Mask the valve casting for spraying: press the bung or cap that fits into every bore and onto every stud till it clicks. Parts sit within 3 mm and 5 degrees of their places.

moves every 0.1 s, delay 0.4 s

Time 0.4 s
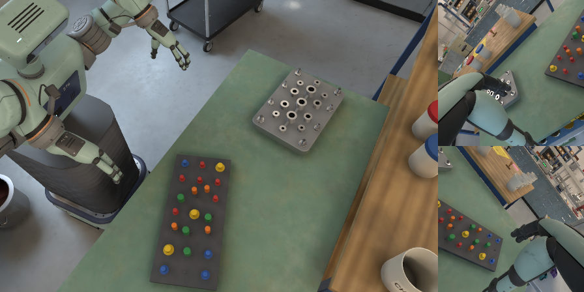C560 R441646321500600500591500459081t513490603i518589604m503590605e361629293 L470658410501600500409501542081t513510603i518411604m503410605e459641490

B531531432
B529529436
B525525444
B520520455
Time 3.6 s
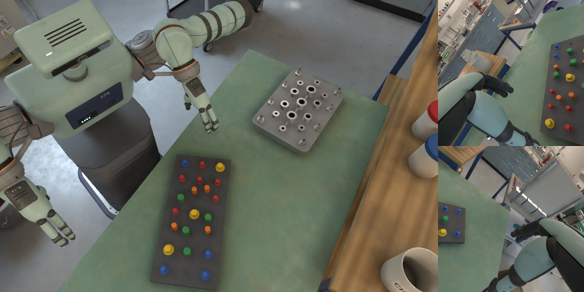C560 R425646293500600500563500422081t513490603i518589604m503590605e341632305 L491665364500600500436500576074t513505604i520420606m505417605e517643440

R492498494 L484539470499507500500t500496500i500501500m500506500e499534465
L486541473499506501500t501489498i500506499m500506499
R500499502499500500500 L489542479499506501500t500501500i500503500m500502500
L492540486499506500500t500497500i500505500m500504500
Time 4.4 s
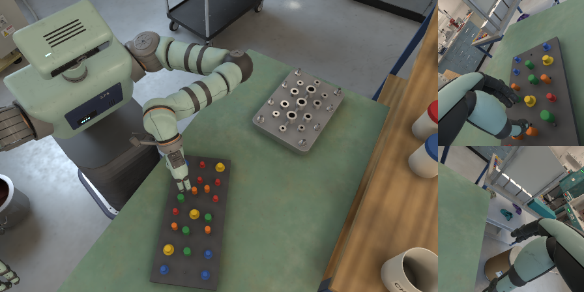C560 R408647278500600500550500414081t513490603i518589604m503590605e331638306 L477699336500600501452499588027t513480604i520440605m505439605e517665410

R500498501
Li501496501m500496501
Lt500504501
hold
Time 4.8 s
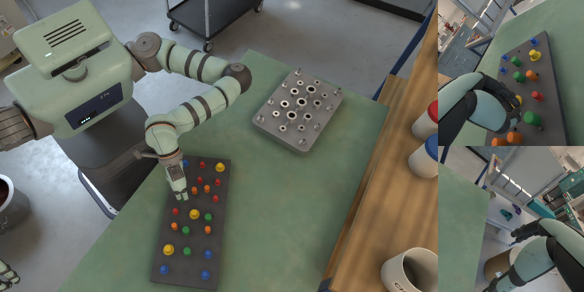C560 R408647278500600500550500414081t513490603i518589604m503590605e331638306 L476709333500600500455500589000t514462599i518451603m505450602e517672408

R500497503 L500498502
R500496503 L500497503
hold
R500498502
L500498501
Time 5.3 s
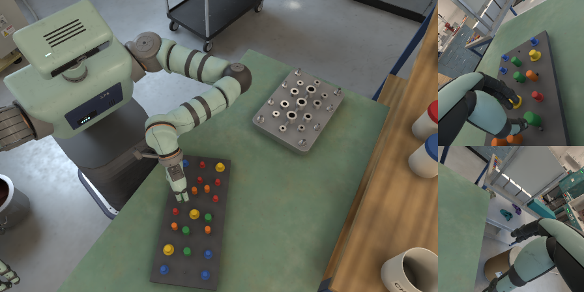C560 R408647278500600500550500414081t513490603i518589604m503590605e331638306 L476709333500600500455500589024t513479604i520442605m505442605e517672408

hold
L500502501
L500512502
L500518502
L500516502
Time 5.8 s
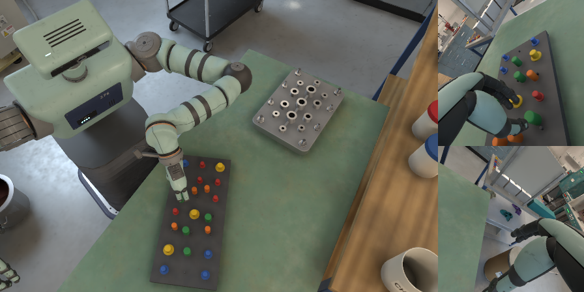C560 R408646278500600500550500414081t513490603i518589604m503590605e331638306 L476709334500600500455500589025t513480605i520442605m505442605e517672409

L500512502t500494500i500505500m500504500
L499507501
L499503501t500494500i500505500m500504500
L500501501t500495500i500506500m500504500
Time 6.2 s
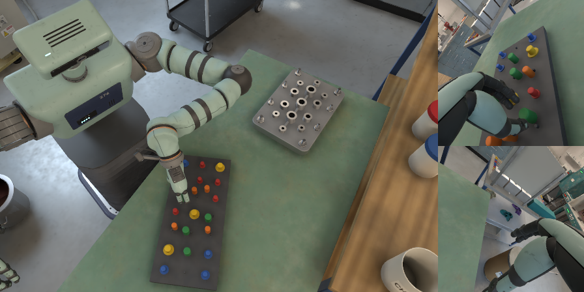C560 R408646278500600500550500414081t513490603i518589604m503590605e331638306 L476714334500600500455500589025t513480605i520442605m505442605e517675409

L500500502t500499500i500506500m500504500
Lt500498499i500502499m501500500
L500499501t501489497i499504498m500503499
Lt502481493i498507497m500506497
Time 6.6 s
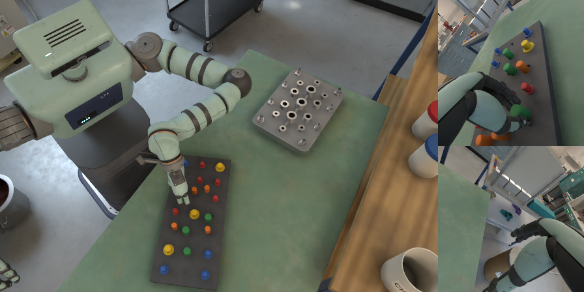C560 R408646278500600500550500414081t513490603i518589604m503590605e331638306 L476718334500600500455500589016t513475605i520447606m505445605e517678409

Lt503478492i498510497m499509496
L500495501i498510496
L500486502i498512496m500510496
L503477506500498500500
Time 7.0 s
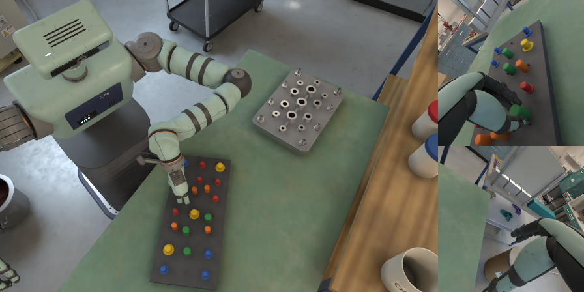C560 R408646278500600500550500414081t513490603i518589604m503590605e331638306 L476718334500600500455500589013t513474605i521449605m505447605e517678409

L512469515500494500500
L523469525500490500500
L531480535500488500500e512486537
L536490541500486500500e513492546
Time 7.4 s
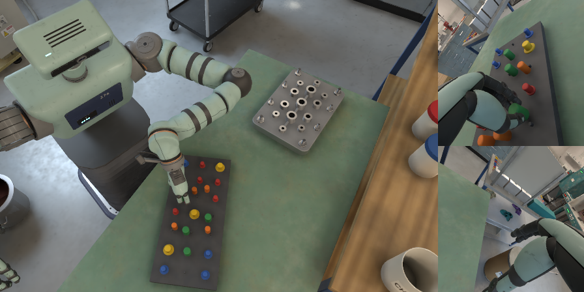C560 R409646278500600500550500414081t513490603i518589604m503590605e331638306 L476716334500600500455500589010t513471604i521449605m505447605e517676409

L538496542500485500500e510495548
L538497542501486500500
L538498543501486500500
L538498543501485500500
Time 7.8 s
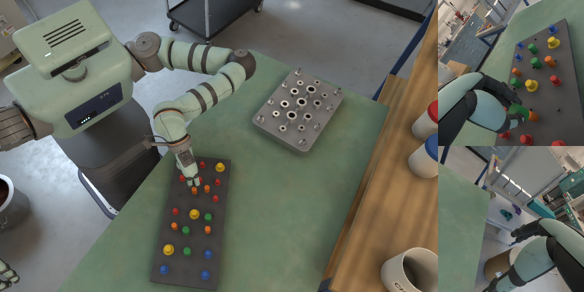C560 R408646278500600500550500414081t513490603i518589604m503590605e331638306 L485705344500600499443500582010t513471604i521449605m506447605e521667420

L539498543501485500500
L538499542501486499500
L538499542501486499500
L538498542501486500500
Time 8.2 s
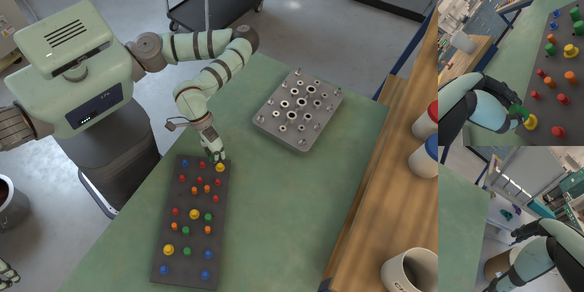C560 R409646278500600500550500414081t513490603i518589604m503590605e331638306 L501704362500600499427500568010t513471604i521450605m506447605e523664443

L537498542501486500500
L536498541500486499500
L534498538500487499500
L529498533501489500500
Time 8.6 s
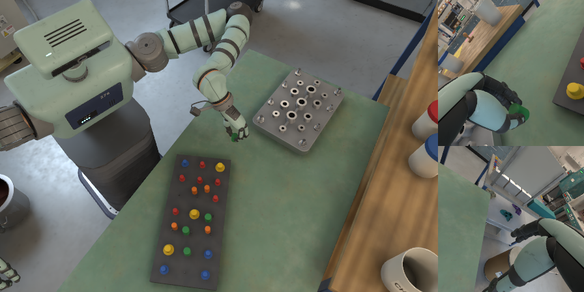C560 R409646278500600500550500414081t513490603i518589604m503590605e331638306 L518704381500600499414500551010t513471604i521450605m506447605e518661466

L520498523501493500500
L512498514500496499500
hold
L500498502
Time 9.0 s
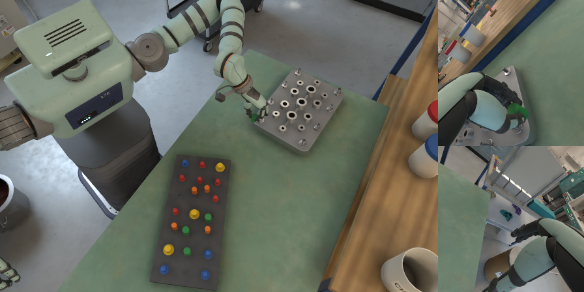C560 R409646279500600500550500414081t513490603i518589604m503590605e331638306 L534704398500600499405500532010t513471604i521450605m505447605e509655482

hold
hold
hold
hold
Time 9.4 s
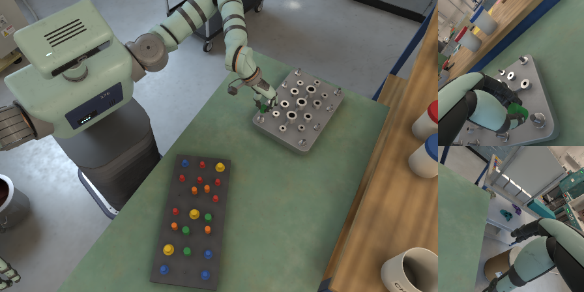C560 R409646278500600500550500414081t513490603i518589604m503590605e331638306 L541704405500600500403500525010t513471604i521450605m505447605e505653486

L499499500
hold
L499498500
Lt504481492m499511495
hold
L499499501
L497503500499500497500
L495508500499500493500
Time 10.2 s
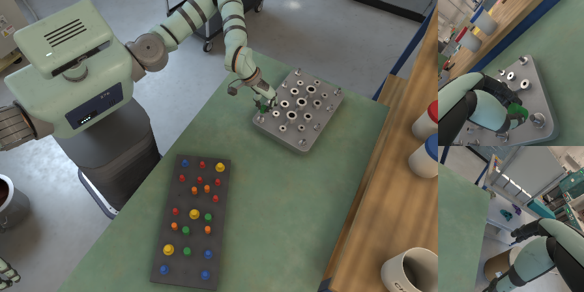C560 R409646278500600500550500414081t513490603i518589604m503590605e331638306 L541704405500600500403500525010t513471604i521450605m505447605e505653486

L496510500499500494500
L498509500
L499508501
L499508501
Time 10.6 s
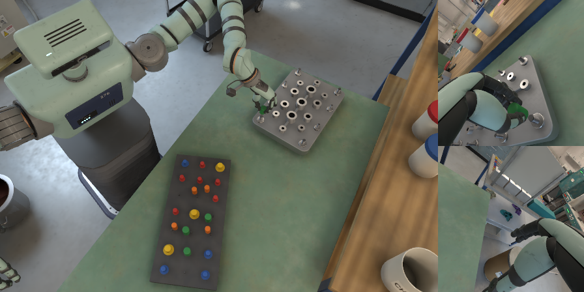C560 R409646278500600500550500414081t513490603i518589604m503590605e331638306 L540705405504600499403504525009t514471604i521450605m505448605e505653486

L499509501
L498511501t501482493
L498510501
L498509501
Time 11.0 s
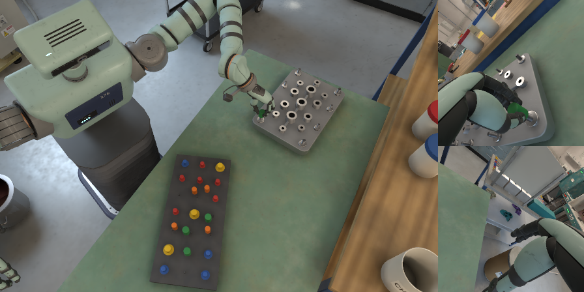C560 R409646278500600500550500414081t513490603i518589604m503590605e331638306 L540710405508600499403508525009t514471604i521450605m504448605e505654485

L499507500
L499507500
L498506501
hold
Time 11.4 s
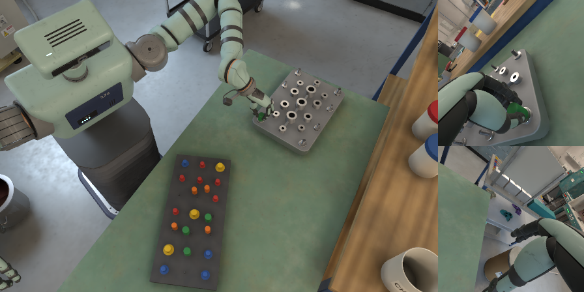C560 R409646278500600500550500414081t513490603i518589604m503590605e331638306 L540714405508600498403508525009t514471604i521450605m504447605e506655485

Lt502483494i496512495
hold
Lt502486495i497510496m500510496
L499503501t501494498i500505498m500504498
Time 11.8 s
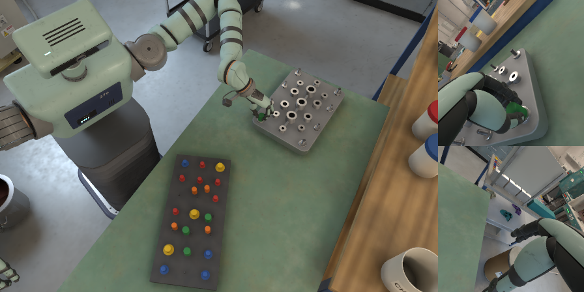C560 R408646278500600500550500414081t513490603i518589604m503590605e331638306 L540715405508600498403509525009t513470604i521450605m504447605e507655484

L499499501t501500500i501500500m501500500
L499498501t500501500i501499500m500499500
L499496500t500502500i500499500m500498500
L499490500t500502500i500498500m500498500
L498483500t500505500i500495500m500496500
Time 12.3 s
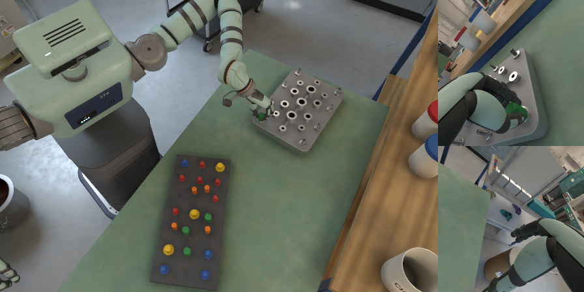C560 R408646278500600500550500414081t513490603i518589604m503590605e331638306 L540715405508600498403508525010t513470604i520449605m504447605e507655484

L491480489500503500500t500506500i499494500m501495500
L483480475500506500500i499496500m501497500
L477487464501509501500m501500500
L474495458501511501500m501502500e526516464
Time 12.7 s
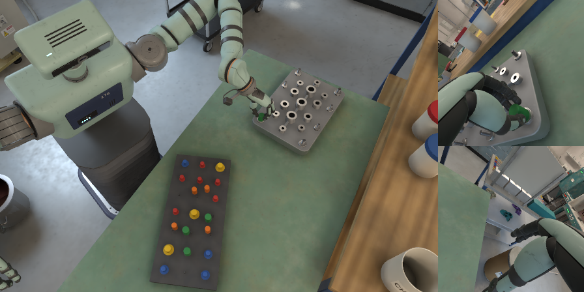C560 R409646278500600500550500414081t513490603i518589604m503590605e331638306 L540712405507600499403508525016t513473604i521446605m504444605e506655485

L473499456500511501500e524514458
L472499457500511501500
L471499457500512501500
L471500458500512501500
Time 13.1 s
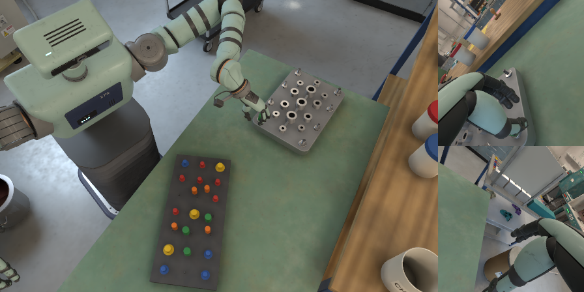C560 R408646279500600500550500414081t513490603i518589604m503590605e331638306 L533706395507600499406507533025t513478604i520442605m505440605e512658478

L472500457500512501500
L472500457500511501500
L472500457500511501500
L472499457500512500500
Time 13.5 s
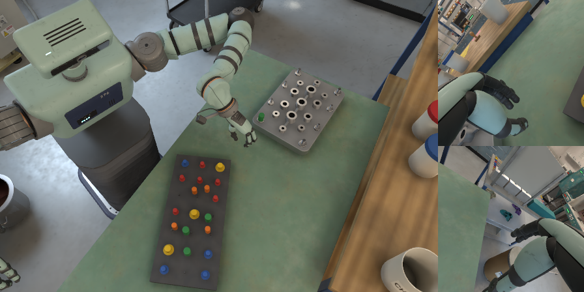C560 R409646278500600500550500414081t513490603i518589604m503590605e331638306 L520706373505600499414505551024t513479604i520442605m506442605e521663460

L472499458500512501500
L473500458499511501500
L473500458499511501500
L473500458499512501500
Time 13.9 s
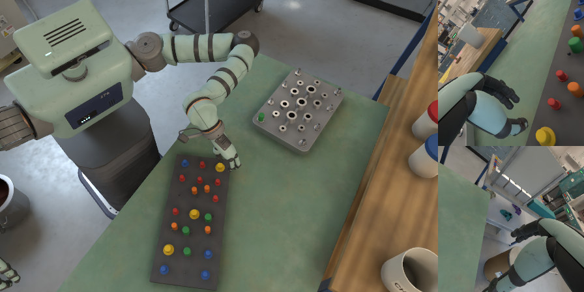C560 R409646278500600500550500414081t513490603i518589604m503590605e331638306 L508707353503600499424503565024t513479604i520442605m506442605e524668438

L473500458499512501500
L473499458499511501500
L475501461499511501500
L478503465499510501500
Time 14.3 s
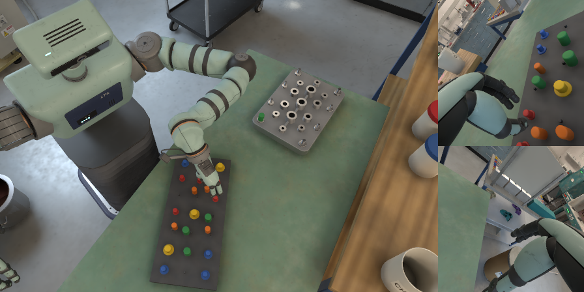C560 R409646278500600500550500414081t513490603i518589604m503590605e331638306 L497707336502600500435501576024t513479604i520442605m506442605e520671418

L485505475499507501500
L492507486499504500500
L497505495
hold
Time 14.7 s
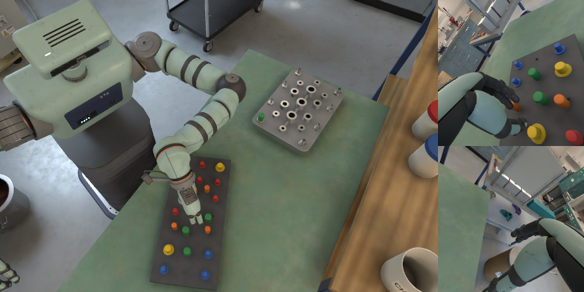C560 R408646278500600500550500414081t513490603i518589604m503590605e331638306 L484708315501600501451500587024t513479604i520442605m506442605e512675400

L500499502
hold
hold
hold
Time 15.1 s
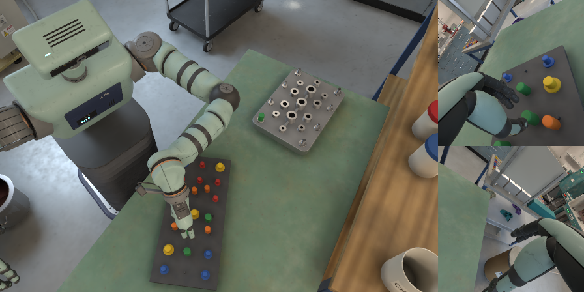C560 R408646278500600500550500414081t513490603i518589604m503590605e331638306 L481711309500600500455500589024t513479604i520442605m506442605e508677394

hold
L501498502
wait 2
L500505502
L500511503
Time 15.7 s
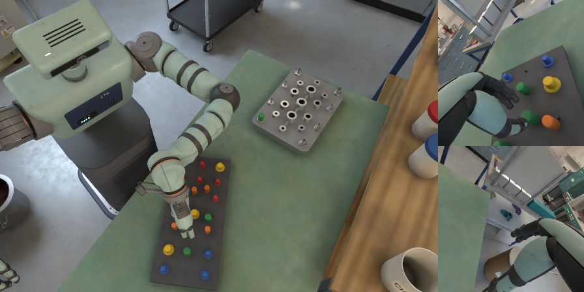C560 R408646278500600500550500414081t513490603i518589604m503590605e331638306 L481711309500600500455500589024t513479604i520442605m506442605e508678394

L500513502
L500512502t500499501i500504500m500502501
L500508502t500497501i500506500m500504501
L500503501m500505500
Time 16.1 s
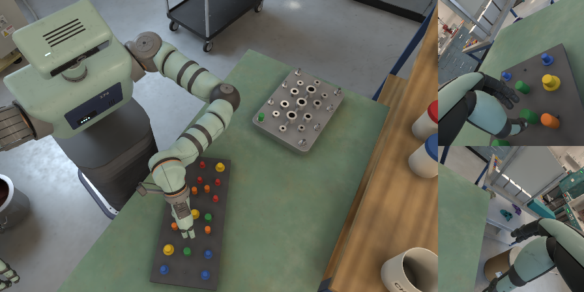C560 R408646278500600500550500414081t513490603i518589604m503590605e331638306 L481713309500600500455500589024t513479604i520442605m506442605e508678394

L500501501t500495500i500506500m500506500
Lt499494500i500506500m500506500
L500499502t499497500i500506500m500506500
Lt500495499i499503499m500502499
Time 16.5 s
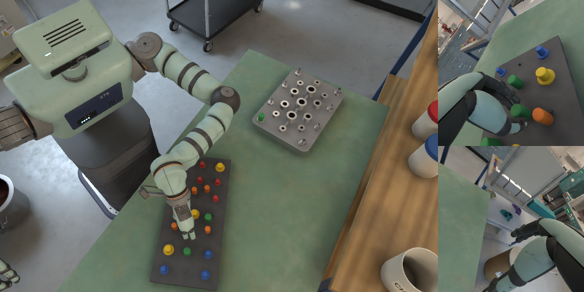C560 R408646278500600500550500414081t513490603i518589604m503590605e331638306 L481718309500600500455500589021t513478605i520444606m506444606e508682395

Lt502486495i498505497m499505496
Lt503477491i498508496m499508495
L500498501t503477491i498510496m499510495
L500489501i498511496m499511495
